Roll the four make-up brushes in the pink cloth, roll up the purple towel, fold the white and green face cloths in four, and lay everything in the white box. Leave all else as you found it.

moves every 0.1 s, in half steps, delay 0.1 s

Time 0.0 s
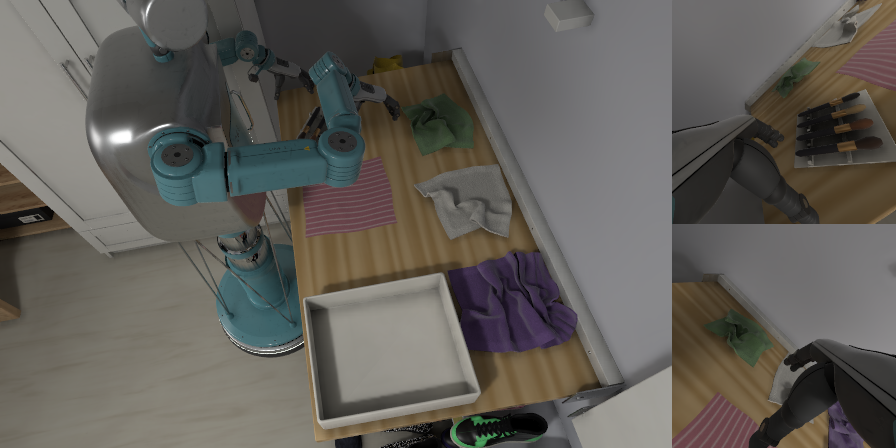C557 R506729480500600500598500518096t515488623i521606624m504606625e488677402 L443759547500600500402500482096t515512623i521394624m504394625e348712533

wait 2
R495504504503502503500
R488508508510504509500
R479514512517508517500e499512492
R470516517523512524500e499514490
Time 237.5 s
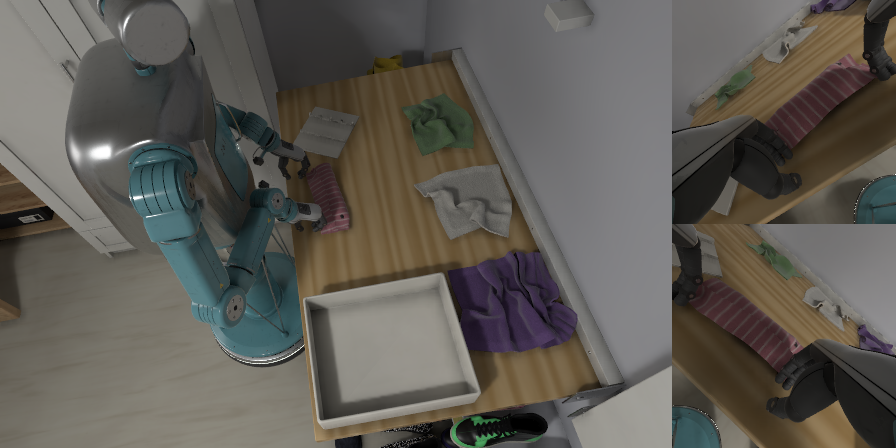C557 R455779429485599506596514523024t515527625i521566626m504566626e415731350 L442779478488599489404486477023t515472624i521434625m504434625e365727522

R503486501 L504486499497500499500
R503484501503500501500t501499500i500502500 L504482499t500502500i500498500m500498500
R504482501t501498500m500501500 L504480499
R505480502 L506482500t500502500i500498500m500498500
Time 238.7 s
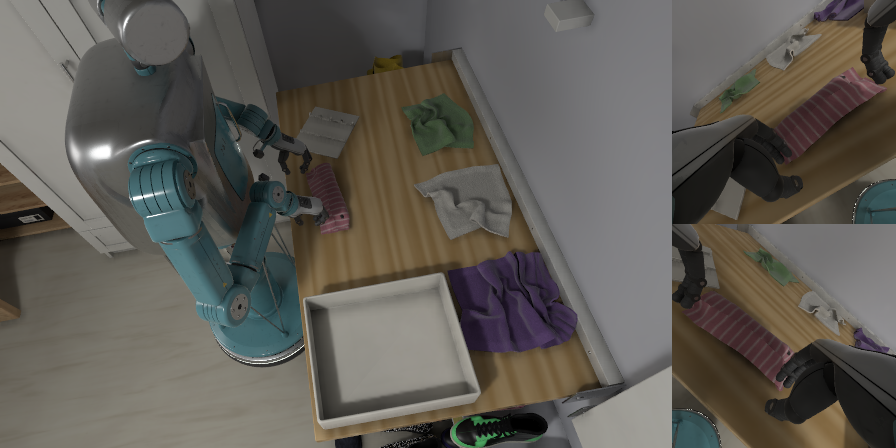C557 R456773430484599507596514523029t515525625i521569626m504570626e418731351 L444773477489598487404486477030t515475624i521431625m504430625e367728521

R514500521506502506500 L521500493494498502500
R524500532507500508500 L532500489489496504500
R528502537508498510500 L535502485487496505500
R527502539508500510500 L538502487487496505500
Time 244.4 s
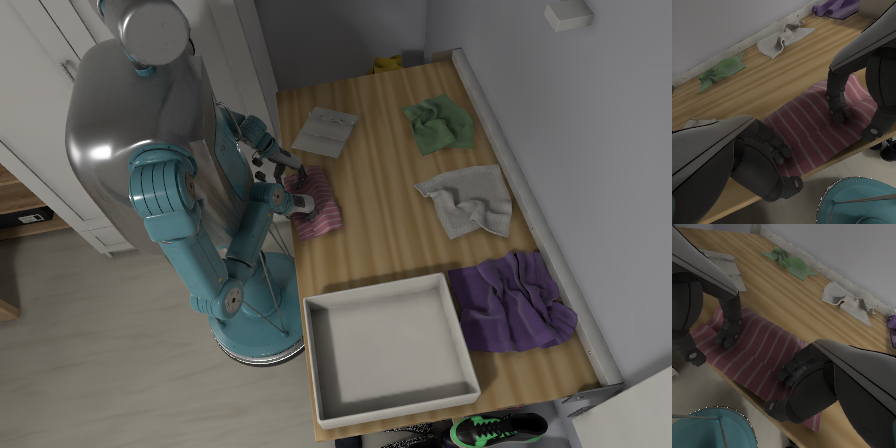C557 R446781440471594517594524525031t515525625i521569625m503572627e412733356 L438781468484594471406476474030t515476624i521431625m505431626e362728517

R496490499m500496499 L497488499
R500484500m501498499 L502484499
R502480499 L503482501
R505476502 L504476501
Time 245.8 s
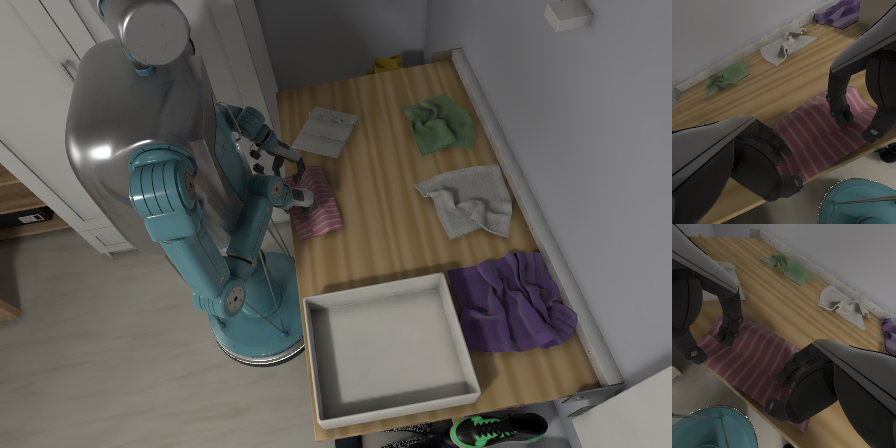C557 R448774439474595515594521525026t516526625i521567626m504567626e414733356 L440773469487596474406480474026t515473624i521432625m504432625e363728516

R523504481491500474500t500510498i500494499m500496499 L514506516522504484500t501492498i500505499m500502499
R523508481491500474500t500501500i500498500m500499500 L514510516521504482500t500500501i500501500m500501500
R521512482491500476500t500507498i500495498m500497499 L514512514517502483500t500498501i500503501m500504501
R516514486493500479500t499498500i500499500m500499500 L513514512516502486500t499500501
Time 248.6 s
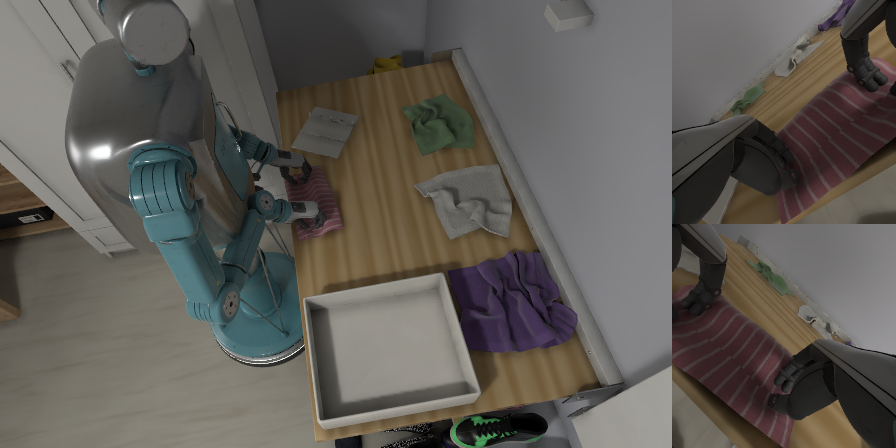C557 R456784433505600506597493525014t515533624i521562625m504562626e411732353 L446784475508600497403507476014t515467624i521439625m504438625e360728516

R493502498t500492501i500504501 L494504500499500503500t501508501i500496500m500495500
R493502498t500489501i500506501m500504500 L493504498t500510501i500494501m500494500
R493504498t500490501 L494504500t500510501i500494501m500495500
Rt500489500i500507500m500504500 L493504498t500512500i500493500m500494500
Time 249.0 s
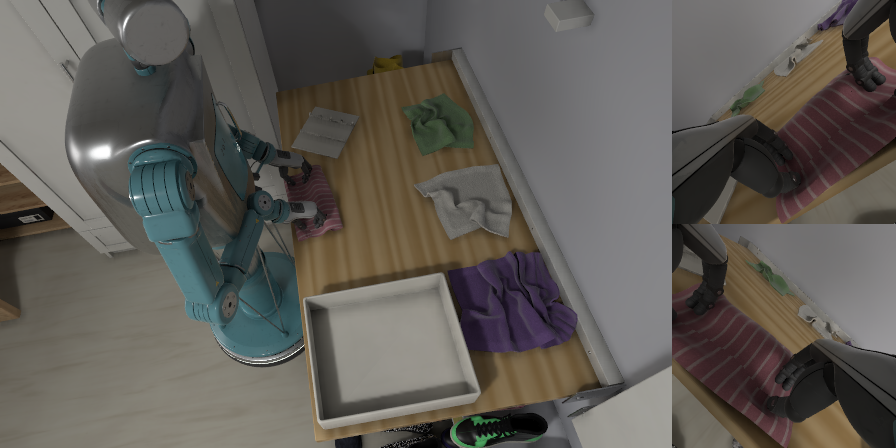C557 R455783433505600507597493525023t515528624i521566626m504566626e410732352 L445784475507600496403506476023t515471624i521434626m504432625e360727516

R493504498500502500500t500490500 L494504500t500511500i500494500
R493504498t500489500i500507499m500504500 L494504500t500512500i500493499m500494500
R493504498t499490501i500506500 L494504500i500494500
Rt499490501i500507500m500504500 L494504500t500510500i500492500m500494500
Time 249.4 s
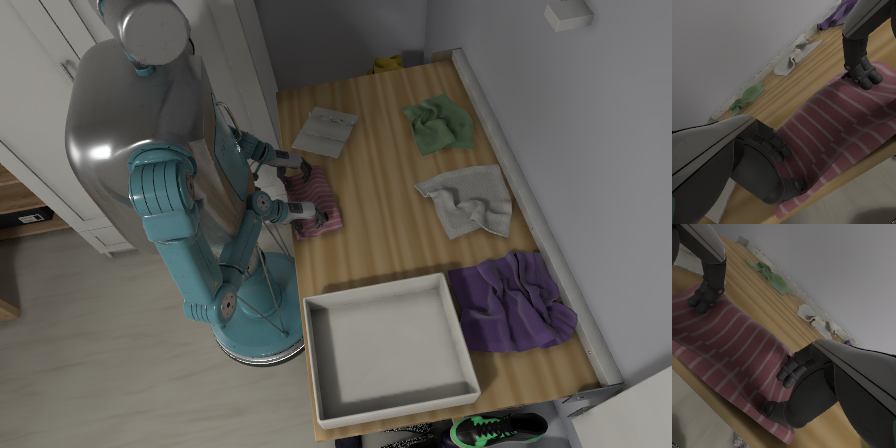C557 R454783433505600507597493524035t516521624i521572625m504570626e410732352 L444784474507600496403506476037t515479624i521428625m504427625e359727516

R493504498t499491500 L494504500
R493504498t499490500i501507500m500504500 L494504500500498500500t500510500i500493500m500494500
R493504498i501506500 L493504498t500505501i500496500m500497500
R493504498t500491500i501507500m500504500 L493504498t500505501i500497500m500497500
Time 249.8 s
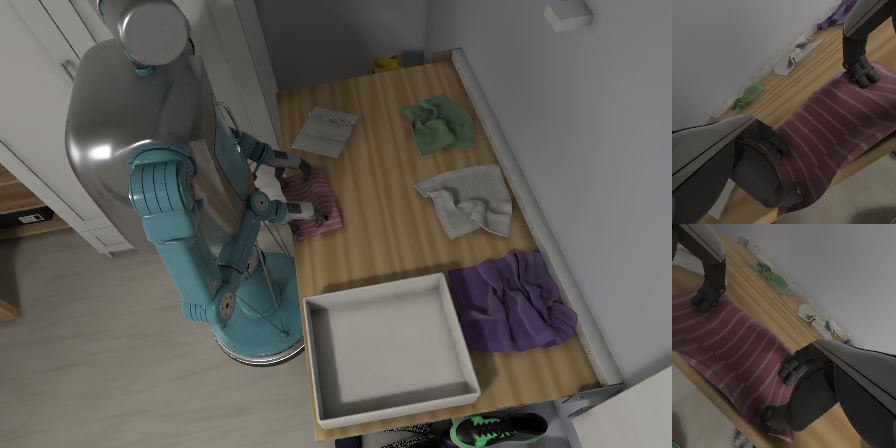C557 R453783433505600507597494524046t515515624i521577625m504574626e409732352 L442784474507600496403506475049t515486624i521422625m504422625e358727516

L496502499t500498501i500501501m500501501
R495504498t500491500i500507500m500504500 L496502499i500501500
R493504498i500505500 L496502499i500500501m500501500
Rt500492500i500506500m500504500 L496502499t500501500i500497500m500498500
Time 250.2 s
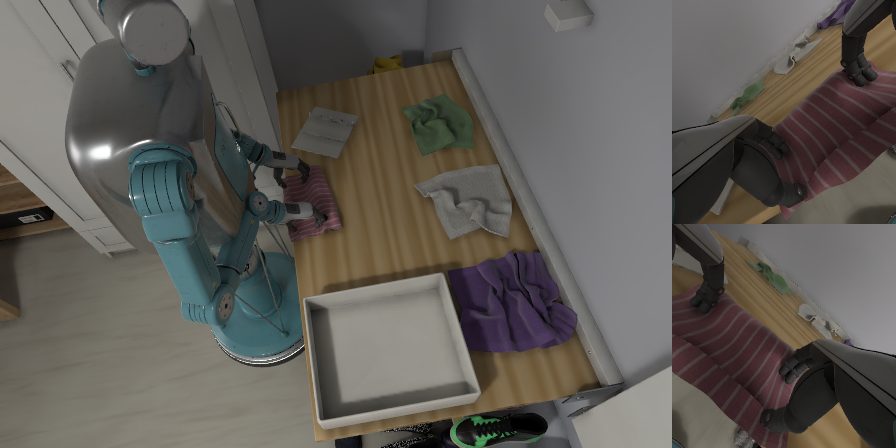C557 R452783432505600507597494524055t515511624i521583625m504579626e408732352 L441784474507600496403506475048t515485625i521422626m504422625e357726515

R494502500 L496502499m500497500
R494504500500500500500t500492500i500505500m500504500 L497504499t500505500i500495500m500495500
R496502499t500494500i499504500 L496502499t500505500
R496502499t500495500i499505500m500504500 L496502499t500505500i500496500m500494500
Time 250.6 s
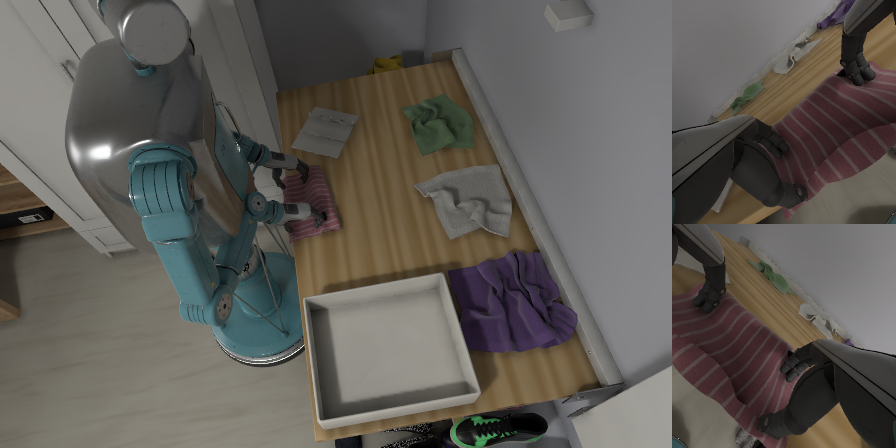C557 R451784432504600507597494524066t515504624i521587625m504582626e407732351 L440784474507600496403506475056t515489625i521418626m504419625e356726515

R496502499i499503500 L496504499i500497500m500494501
R496500499t500500501i500504500m500504500 L496504499t500503500i500496500m500493501
R497500499t500503501i500502500 L495504498m500493501
R497502499t500503500i501500500m500504499 L495504498t500504500i500496500m500492500
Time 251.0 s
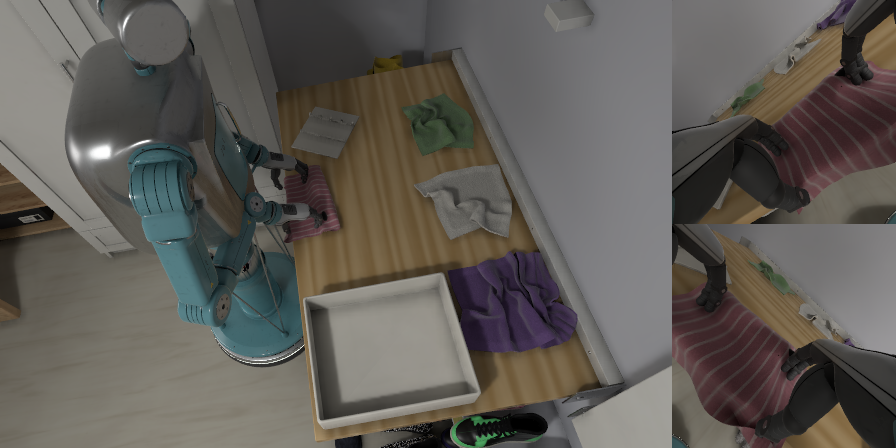C557 R450784432505600507597494524071t515503625i521591625m504587626e407732351 L439784474508600497403507475065t515493625i521413626m504412625e356726515

R496504499t500502500m500503500 L496504499m500493500
R496504499i500498500m500502500 L496502499
hold
L500504500
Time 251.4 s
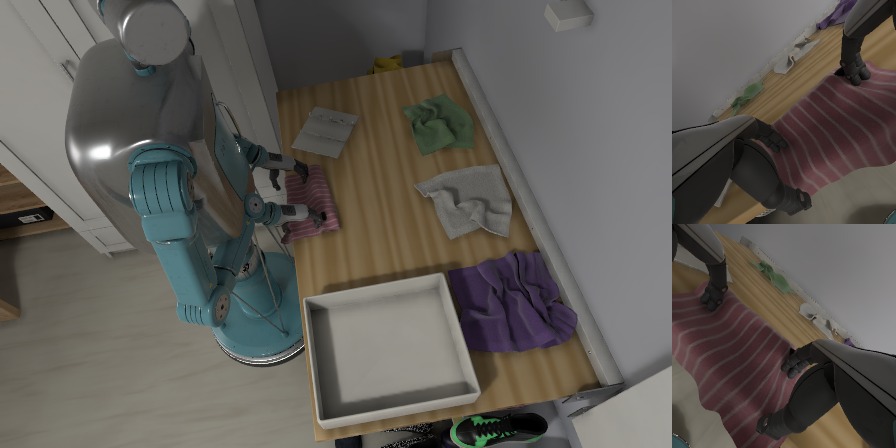C557 R449784432505600507597493524070t515504624i521590625m504589625e406731351 L439785474508600496403507475071t515495625i521411626m504407625e355725515

Lm500500501
Lm500501501
hold
Ri500499501 Lm500501501
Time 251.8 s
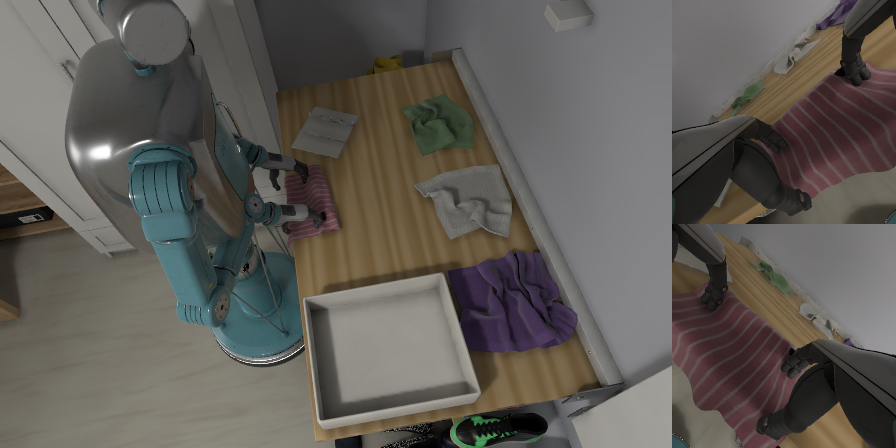C557 R449784432505600507597493524070t515504624i521590625m504589625e406731351 L439785474508600497403507475071t515496625i521411626m504408625e355725515

Lm500501500
Lm499502500
hold
Lm500503500
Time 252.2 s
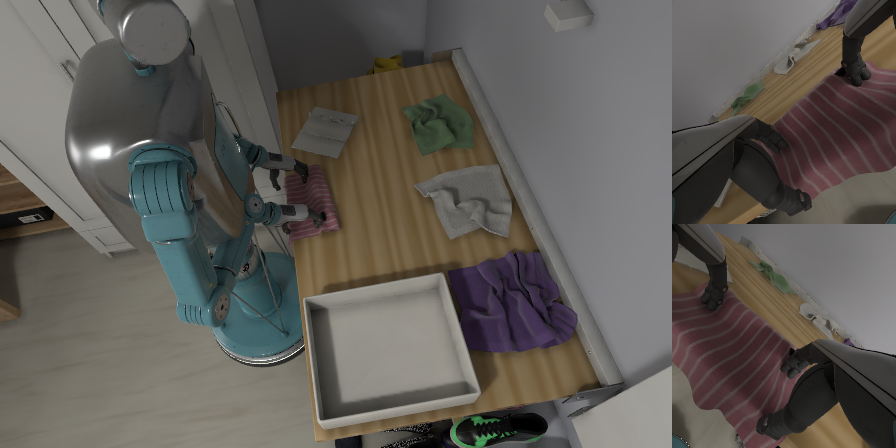C557 R449784432505600507597493524070t515504624i521589626m504589625e406731351 L439785474508600497403507475071t515496625i521411626m504409625e355725515

R500498500i501499500 L498500501
R500490500m500501500 L498492501
R500484500i500499499 L500482500m500503501
R500486500i500500499m500501500 L502470499m500501500
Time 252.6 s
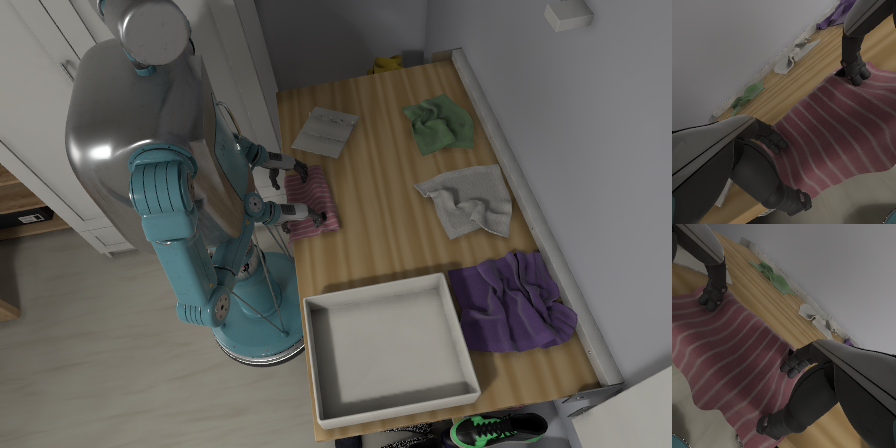C557 R449782432505600507597494524070t515504624i522588626m504590625e406731351 L439783474507600496403506475069t515496625i521411626m504411625e355725515

Rm500499500 L500468500m500499500
Ri500501500m500499500 L500480500
Lm500499500
hold
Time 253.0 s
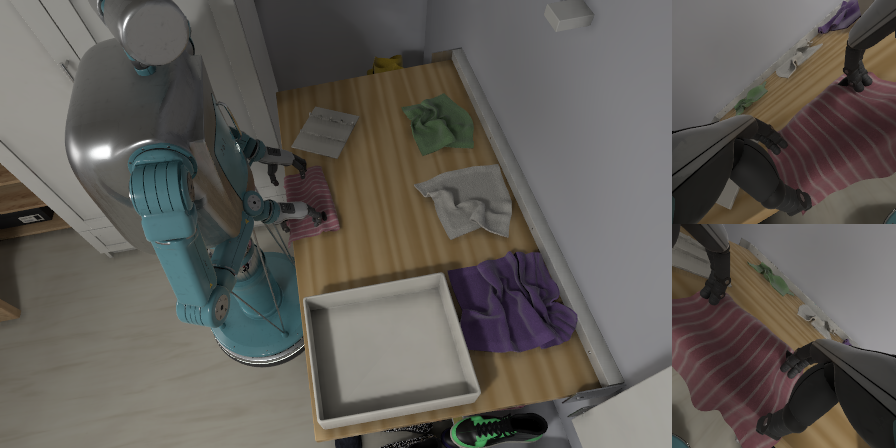C557 R449782432505600507597494524070t515504624i521589625m504589625e406731351 L439779474507600496403506475070t515496625i521411626m504411625e354725516

hold
Rt501501500i500501500
Rt522513501i501512498m500507501
Rt548537491i502528492m500524500
Rt555562474i504541482m500547490
Rt532576457i504539477m500552479
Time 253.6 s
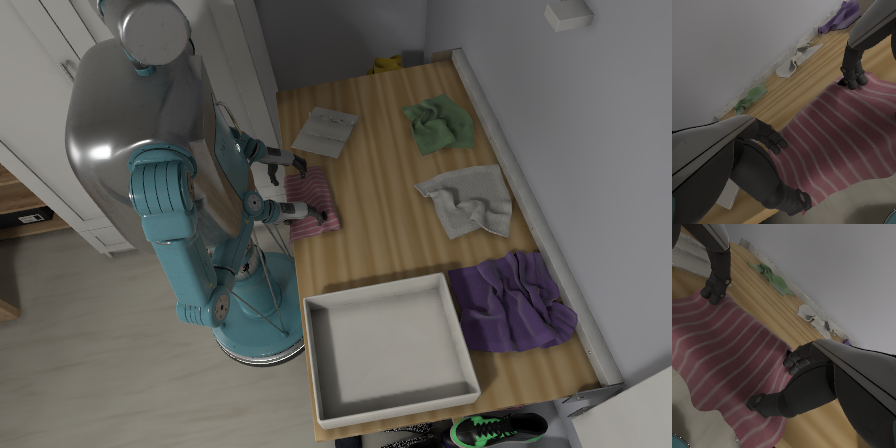C557 R449782432505600507597494524065t561535618i523615618m504614625e406731351 L439779474507600496403506475070t515496625i521411626m504411625e354725516

Rt497568456i503523484m500538478
Rt483541473
Rt484518490i501507493m500507493
Rt491506498
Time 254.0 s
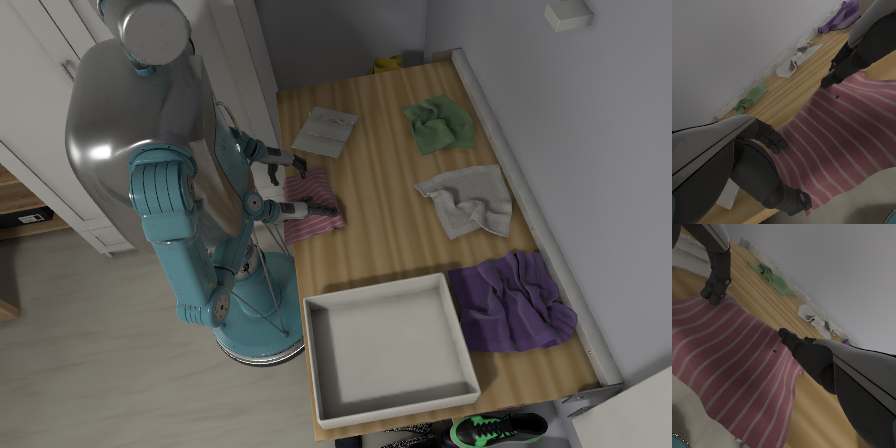C557 R449782432505600507597494524031t560601576i526641600m504652603e406731351 L439779474507600496403506475070t515496625i521411626m504411625e354725516

Rt494503500
Rt496502499
hold
Lt501500500i500499500
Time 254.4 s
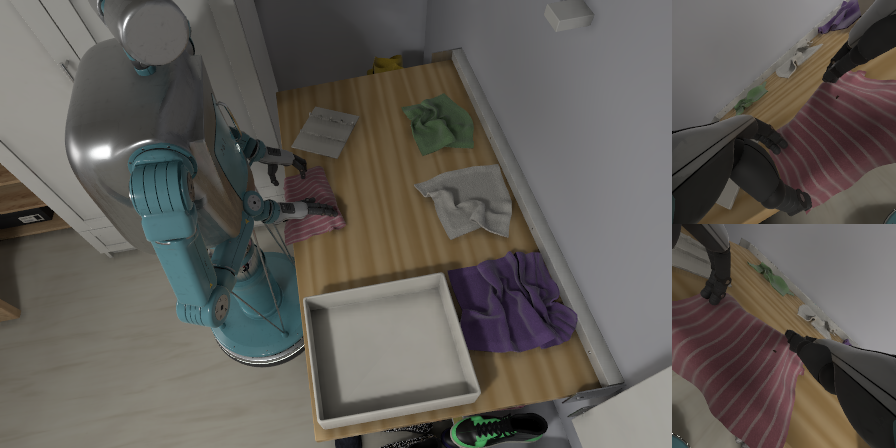C557 R449782432505600507597494524030t555604575i527644597m504653602e406731351 L439779474507600496403506475070t515496625i521411626m504411625e354725516

Lt519490501i501490498m500495501
Lt546465493i502473493m500480500
Lt555440476i504456480m500455491
Lt535424458i505459476m500448481
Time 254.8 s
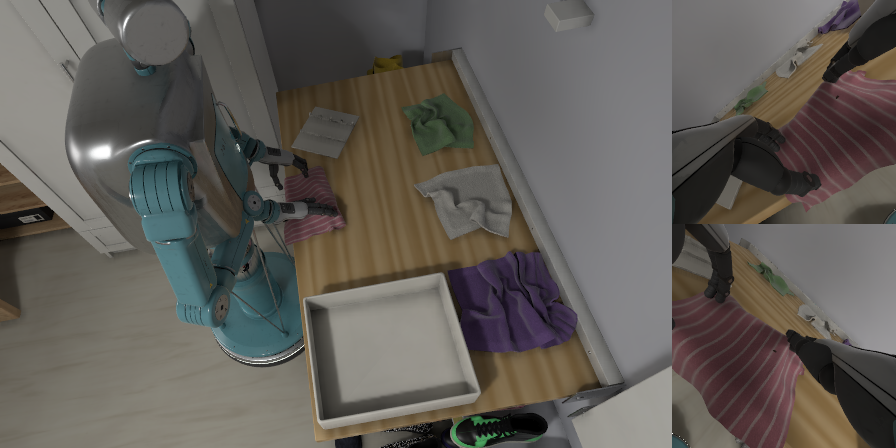C557 R449782432505600507597494524030t555604575i527644597m504653602e406731351 L439779474507600496403506475065t559467620i523385619m504389626e354725516

Lt497429455i503476482m500459478
Lt482454469i502490491
Lt487481486i501494494m500492492
Lt492494496m500496496
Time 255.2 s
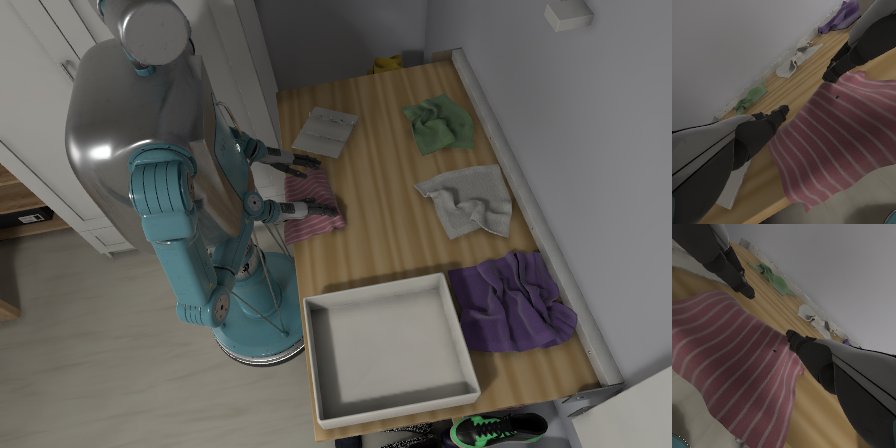C557 R449782432505600507597494524030t555604575i527644597m504653602e406731351 L439779474507600496403506475029t560399575i526359600m504349604e354725516

Lt496498500 B499499500
Lt496498500 B492495500
Lt498499501 B480487500
Lt499499500 B468478500
